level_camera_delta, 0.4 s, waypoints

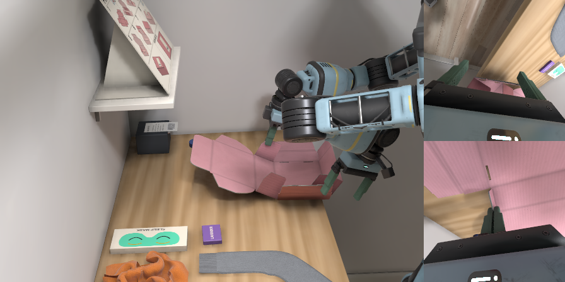R 145 855 1729, -30 95 1, -4 0 -100, 2. L 316 856 1395, -44 90 2, -85 -40 -35, 108. Base. Camera 1716, -2 44 90, 100 5 0

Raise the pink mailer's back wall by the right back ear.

R531509498502500540498 L500500500 B500500500
